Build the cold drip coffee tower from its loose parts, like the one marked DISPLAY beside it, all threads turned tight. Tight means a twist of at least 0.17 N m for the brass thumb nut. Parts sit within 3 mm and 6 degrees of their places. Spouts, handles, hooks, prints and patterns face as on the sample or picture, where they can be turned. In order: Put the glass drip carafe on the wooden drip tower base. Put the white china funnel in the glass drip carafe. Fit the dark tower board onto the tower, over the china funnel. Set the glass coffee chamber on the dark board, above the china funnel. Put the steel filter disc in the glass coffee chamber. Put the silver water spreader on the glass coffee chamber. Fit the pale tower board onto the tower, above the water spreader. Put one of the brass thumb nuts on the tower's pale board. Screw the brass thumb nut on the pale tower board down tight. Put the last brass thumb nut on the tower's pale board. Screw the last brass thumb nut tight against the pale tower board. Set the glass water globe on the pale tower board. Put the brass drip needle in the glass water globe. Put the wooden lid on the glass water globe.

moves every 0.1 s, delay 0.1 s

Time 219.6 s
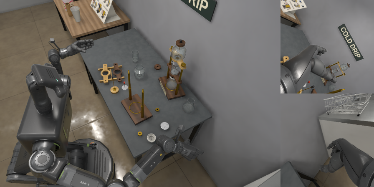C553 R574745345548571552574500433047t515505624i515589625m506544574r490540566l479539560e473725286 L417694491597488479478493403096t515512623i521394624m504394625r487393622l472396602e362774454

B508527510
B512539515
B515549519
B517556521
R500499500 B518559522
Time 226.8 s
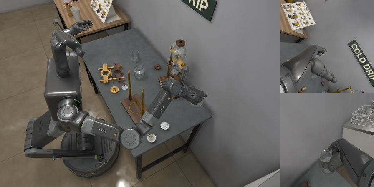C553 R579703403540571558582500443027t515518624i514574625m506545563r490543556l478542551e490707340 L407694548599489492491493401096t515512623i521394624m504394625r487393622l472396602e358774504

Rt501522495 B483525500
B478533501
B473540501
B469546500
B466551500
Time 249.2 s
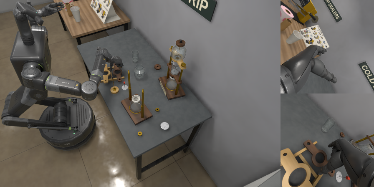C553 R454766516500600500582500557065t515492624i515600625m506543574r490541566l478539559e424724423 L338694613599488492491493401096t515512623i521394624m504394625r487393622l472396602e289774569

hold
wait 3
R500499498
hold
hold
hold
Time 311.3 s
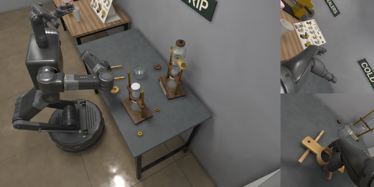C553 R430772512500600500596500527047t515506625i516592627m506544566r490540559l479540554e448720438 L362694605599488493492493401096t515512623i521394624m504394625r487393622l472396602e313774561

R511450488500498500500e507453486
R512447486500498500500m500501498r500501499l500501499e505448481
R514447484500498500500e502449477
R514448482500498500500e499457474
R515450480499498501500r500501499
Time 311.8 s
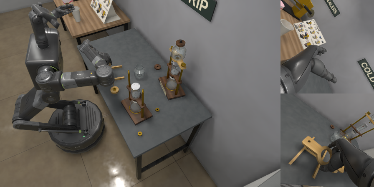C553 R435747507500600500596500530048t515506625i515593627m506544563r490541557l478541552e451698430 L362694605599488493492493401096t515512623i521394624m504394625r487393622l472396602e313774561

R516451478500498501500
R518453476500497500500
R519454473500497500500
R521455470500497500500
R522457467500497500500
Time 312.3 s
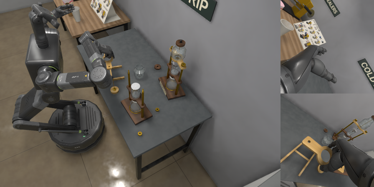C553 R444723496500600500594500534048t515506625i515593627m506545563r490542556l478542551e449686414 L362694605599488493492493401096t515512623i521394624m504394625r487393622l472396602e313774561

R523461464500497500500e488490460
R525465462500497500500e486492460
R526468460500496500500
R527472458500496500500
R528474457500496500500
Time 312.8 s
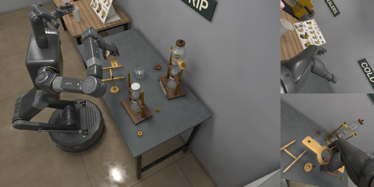C553 R455704478500600500592500539048t515506625i515593627m506545563r490542556l478542551e443682394 L362694605599488493492493401096t515512623i521394624m504394625r487393622l472396602e313774561

R529478456499496500500
R531482456499495500500
R533484455500495500500
R534487455500494500500
R535490455500494499500e487506480
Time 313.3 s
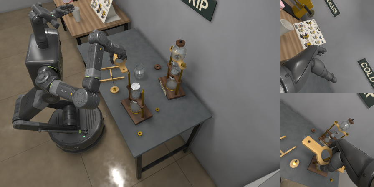C553 R470694456499600500589501546048t515506625i515593627m506545563r490542556l478542551e435686378 L362694605599488493492493401096t515512623i521394624m504394625r487393622l472396602e313774561

R536496457500494499500e489505484
R535502460500494499500
R531510466499494500500
R525515473499495500500
R518517482500496500500
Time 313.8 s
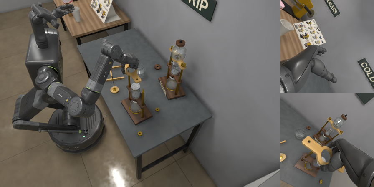C553 R487693435500600500583500555048t515506625i515593627m506545563r490542556l478542551e431690370 L362694605599488493492493401096t515512623i521394624m504394625r487393622l472396602e313774561

R511514488500497499500
R506509493
hold
hold
hold
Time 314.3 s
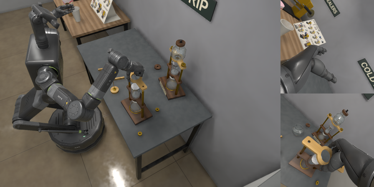C553 R493699429500600499581500559048t515506625i515593627m506545563r490542556l478542551e429693368 L362694605599488493492493401096t515512623i521394624m504394625r487393622l472396602e313774561

hold
hold
R500499501
hold
hold
R499499501
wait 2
R501503500499500501500
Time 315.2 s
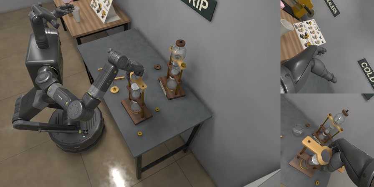C553 R493699430500600499581500559048t515506625i515593627m506545563r490542556l478542551e429693368 L362694605599488493492493401096t515512623i521394624m504394625r487393622l472396602e313774561

R501506500
R501509500499501501500
R500510500
R500510500
R500509500
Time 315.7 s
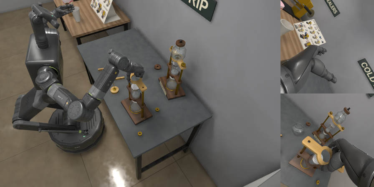C553 R493702430499600498581502558048t515506625i515593627m506545563r490542556l478542551e429695368 L362694605599488493492493401096t515512623i521394624m504394625r487393622l472396602e313774561

hold
hold
hold
R500502500
R500504500
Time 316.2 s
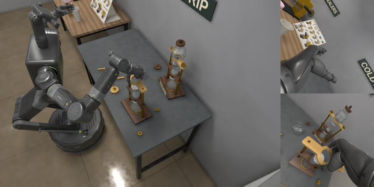C553 R493705430499600498581502558048t515506625i515593627m506545563r490542556l478542551e429696367 L362694605599488493492493401096t515512623i521394624m504394625r487393622l472396602e313774561

R500507500
R500507500
R500507500
R500505500t501514499i500487501r500501500
R500502500t500505500i500496501
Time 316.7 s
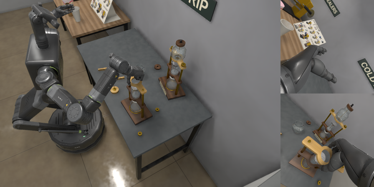C553 R493708430499600498581502558048t515506625i515593627m506545563r490542556l478542551e428697366 L362694605599488493492493401096t515512623i521394624m504394625r487393622l472396602e313774561

Rt500499500i500501500r500499500
Rt500499500r500499500
hold
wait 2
R500494500
R500488500
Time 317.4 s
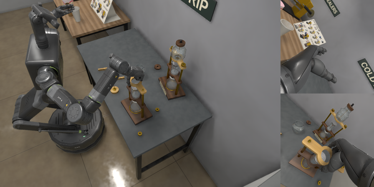C553 R493709430499600498581502558051t515503625i515595627m506545563r490542556l478542551e428697366 L362694605599488493492493401096t515512623i521394624m504394625r487393622l472396602e313774561

R500481500t500501501
R500478500
R500480501t500497500i500501500m500499502r500500502l500499501
R500485501t500494499i500502499m500499506r500500504
Rt500494499m500499508r500499503l501498505
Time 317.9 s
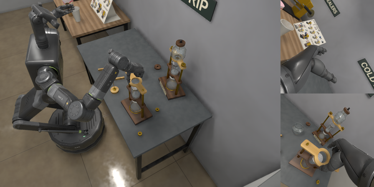C553 R493701430499600498581502558051t515504625i515594627m506544563r490542557l478541552e430694368 L362694605599488493492493401096t515512623i521394624m504394625r487393622l472396602e313774561

R500497500t500495499i500501499m500499507r500499506l500500504
Rm500500505l500499503
Ri500505498m500501503r499499504l500500502
Ri500505498m500501502
Rm500500502r500500501
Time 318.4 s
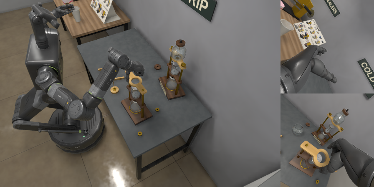C553 R493699430499600498581502558056t515497624i515592627m506543573r490540564l478540557e430693369 L362694605599488493492493401096t515512623i521394624m504394625r487393622l472396602e313774561

Rt500498500i502507498m499501512
Rt500495500i505510498m498514535l500500501
Rt500492499i507512497m499537547r500500501
Ri507510497m501557537l500500501
Rm502543517l501500501
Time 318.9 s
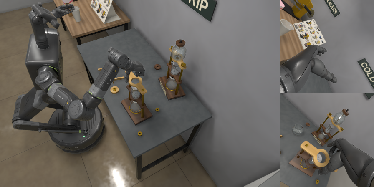C553 R493699430499600498581502558078t515490624i521601626m504566617r490540565l478540558e430693369 L362694605599488493492493401096t515512623i521394624m504394625r487393622l472396602e313774561

Rm501527502
Rt500499500m500512500
Rm500507500l500499501
Rm500503500
hold
R502499497t500505502i500497500m500495500
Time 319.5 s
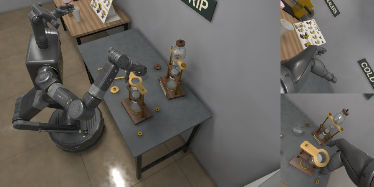C553 R493699430499600498581502558096t515488623i524602626m506606626r490540566l479539560e430693369 L362694605599488493492493401096t515512623i521394624m504394625r487393622l472396602e313774561

R505497492500499501500t500511502i500492500m500489500
R509494483t500512501i500492499m500489499
R514491475500498500500t500511500m500489499
R519490465500497499500i500494499m500488500
R523492457500496499500i500489500m500488501
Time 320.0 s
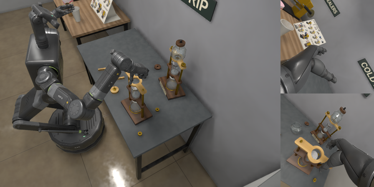C553 R497696422499600498580502560075t515502627i524592625m506592625r490540566l479539560e430693369 L362694605599488493492493401096t515512623i521394624m504394625r487393622l472396602e313774561

R525498453500496500500t500503498i500487500m500488500
R525506451500495500500t500508500i500490500m500495500
R522516454500494500500t500512500m500495500
R517528458500493500500t500502500i500499500m500498500
R510539466500493500500t501507500i500495500m500494499r500500499l500501499e494512491
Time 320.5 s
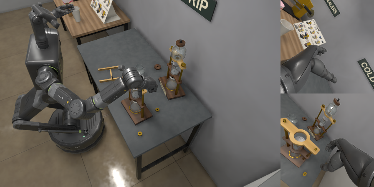C553 R509700399499600499574502567051t515512625i523577625m506579625r490540566l479539560e431693370 L362694605599488493492493401096t515512623i521394624m504394625r487393622l472396602e313774561

R504547472500494499500t500502500i500499500m500499500r499500500l500501500
R498551478500494499500t500505500
R493552484500494499500i500502500r500500501
R489552488500495500500
R487553490500495500500
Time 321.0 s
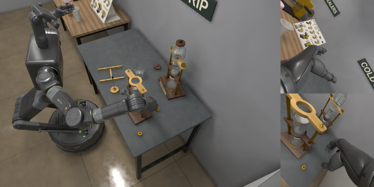C553 R509724386500600499566501575045t515516625i523576625m506577625r490540566l478540560e426702363 L362694605599488493492493401096t515512623i521394624m504394625r487393622l472396602e313774561

R487553492500495500500l501499500
R487554494500495500500
R488554495500496500500e482510488
R488553495501496500500
R490549496501496500500
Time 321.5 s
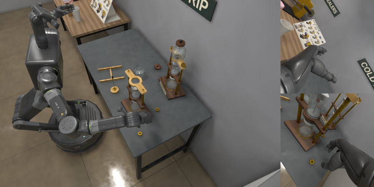C553 R503752383499600499560501580045t515517625i523577625m506577625r490540566l479539560e416711356 L362694604599488493492493401096t515512623i521394624m504394625r487393622l472396602e313774561

R493543497500497500500
R496534498500498500500
R497523499500498500500
R498512500
hold
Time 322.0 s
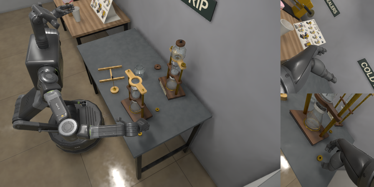C553 R500770381499600500556500583045t515517625i523577625m506577625r490540566l479539560e413715354 L362694604599488493492493401096t515512623i521394624m504394625r487393622l472396602e313774561

R500500501
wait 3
R501504501
R501509501
R501515501
R501518501500501500500
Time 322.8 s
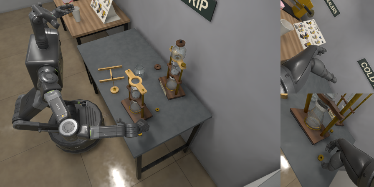C553 R500772381499600500556501583045t515517625i523577625m506577625r490540566l479539560e413716355 L362694605599488493492493401096t515512623i521394624m504394625r487393622l472396602e313774561

R501519501
R500518501t500503500i500497500m500497500
R500514501500500499500t500505500i500495500m500495500
R500511501t500505500i500495500m500495500
Rt500505500i500495500m500495500
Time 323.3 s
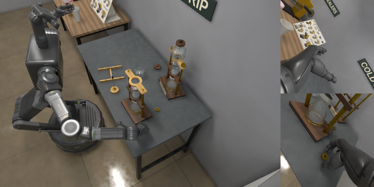C553 R500781381500600500557500582040t515519625i523574625m506574625r490540566l479539560e414719356 L362694604599488493492493401096t515512623i521394624m504394625r487393622l472396602e313774561

Rt500504500i500495500m500495500
Rt500505500i500495500m500495500
Rt500505500i500495500m500495500
Rt500505500i500495500m500495500
Rt500505500i500495500m500495500
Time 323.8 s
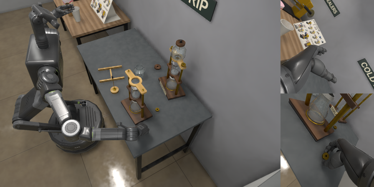C553 R500783381500600500557500582026t515526625i523566625m506567625r490540566l479539560e414720356 L362694604599488493492493401096t515512623i521394624m504394625r487393622l472396602e313774561

Rt500500499i500499500m500495500
R500500500t500504499i500498499m500499499
Rt501509498i499496499m500498499r500500498l500501499
Rt501513497i499495499m500497498r500500497l500500497
Rt501510498i499496499l501500497
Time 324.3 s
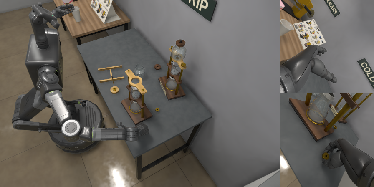C553 R500783381500600500557500582021t515527625i524564626m506564625r490540565l479539559e414720356 L362694604599488493492493401096t515512623i521394624m504394625r487393622l472396602e313774561

Ri500495499r500500497l501500497
Rr500500497l501501497
R500496501t501510498r500500497
R500489501i499495498m500496498r500500497l500500498
R499480502r500500497l500500498
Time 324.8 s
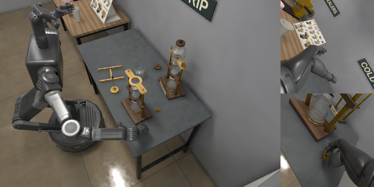C553 R500782381500600500557500582021t515528625i524564626m506564625r490540561l479540555e414720356 L362694604599488493492493401096t515512623i521394624m504394625r487393622l472396602e313774561

R496472503500499500500i499494498l500500498
R490465507500498500500t501511497r500501498l500501498
R482460512500496500500t501512497m500495499
R476456516500495500500r500501499
R474454518500494500500i498493498m500495498r499501499l500501499
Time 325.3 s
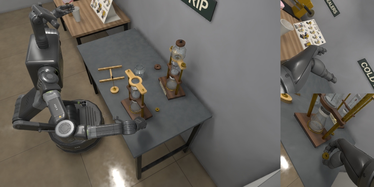C553 R495766385500600500553500584020t515528625i524564625m506564625r491540558l479541552e410715352 L362694604599488493492493401096t515512623i521394624m504394625r487393622l472396602e313774561

R474453519500494501500
R475453519500493501500
R476452520500493501500r500501499
R477452522501492500500
R478452523501491500500e499491499
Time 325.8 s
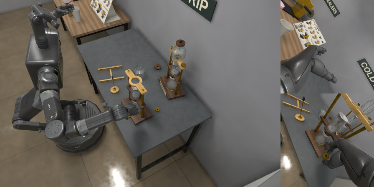C553 R482743394500600500544500590020t515528625i524564625m506563625r490542556l478542551e403708348 L362694604599488493492493401096t515512623i521394624m504394625r487393622l472396602e313774561

R480452525500490500500
R482454527500490501500
R485456530500489501500
R488458533500489501500
R491459537500489500500
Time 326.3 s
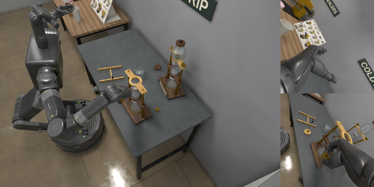C553 R472720407500600500527500596020t515528625i524564625m506563625r490542556l478542551e407705350 L362694604599488493492493401096t515512623i521394624m504394625r487393622l472396602e313774561

R494462540500488500500
R497464543500487500500e538490528
R501468546500487501500e539487533
R505472549500486501500e539485538
R510478548500486500500
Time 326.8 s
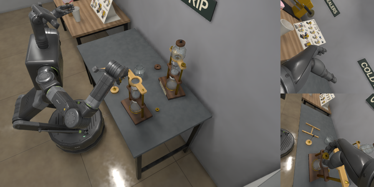C553 R470702428500600500506500600020t515528625i524564625m506563625r490542556l478542551e425701363 L362694605599488493492493401096t515512623i521394624m504394625r487393622l472396602e313774561

R516484544501485500500
R520492536501486500500
R523499527500486500500
R521503517500489499500
R517504509500492500500
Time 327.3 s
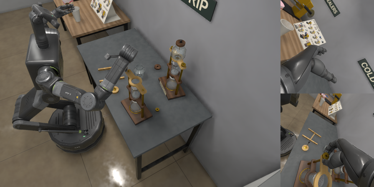C553 R479697447500600500481500598020t515528625i524564625m506563625r490542556l478542551e441696383 L362694605599488493492493401096t515512623i521394624m504394625r487393622l472396602e313774561

R510504503500495500500
hold
R501500499
hold
hold
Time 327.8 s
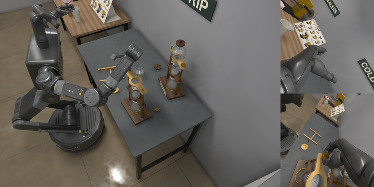C553 R483699448500600500475500597020t515528625i524564625m506563625r490542556l478542551e443695389 L362694605599488493492493401096t515512623i521394624m504394625r487393622l472396602e313774561

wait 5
R499501499
R499504498
R499506498
R499506499500500501500
R499506500
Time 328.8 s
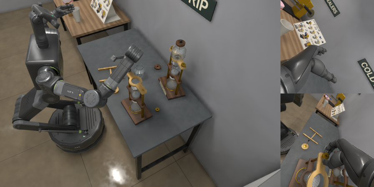C553 R483701448500600500475500597020t515528625i524564625m506563625r490542556l478542551e443696388 L362694605599488493492493401096t515512623i521394624m504394625r487393622l472396602e313774561

R499506500500500500500
R500505500500500499500
R500504499
R500502499
hold
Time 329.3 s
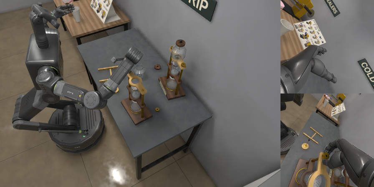C553 R483703448500600500475500597020t515529624i524564625m506564625r490542556l478542551e443698387 L362694605599488493492493401096t515512623i521394624m504394625r487393622l472396602e313774561

hold
R500501499500513500500t502513496r500501499
R500501499500527500500i499492498e488503478
R499500498500541500500
R499500498500550500500
R499501499500555500500
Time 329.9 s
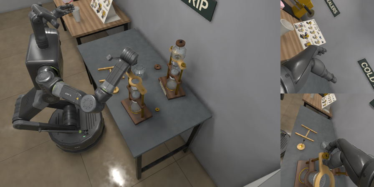C553 R483703448500600500507500600020t515529624i524564626m506564625r490543556l478542551e439699381 L362694605599488493492493401096t515512623i521394624m504394625r487393622l472396602e313774560

R499500499501556500500e485491480
R499500500501556500500
R500500500500556500500
R500500500500557500500
R500500500500555500500
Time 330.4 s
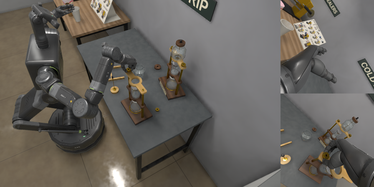C553 R483704448499600500585500553020t515529624i524565626m506564625r490543556l478542551e434695373 L362694605599488493492493401096t515512623i521394624m504394625r487393622l472396602e313774561

R500500500500547499500e510480520
R500500500499537500500t502509498i499493498m500495499e505472517
R500500500500524500500t501503500i500498500m500498500e501476511
R500499500500514500500t500499500i500501500m500501500
R500499500500506500500i500502500m500502500
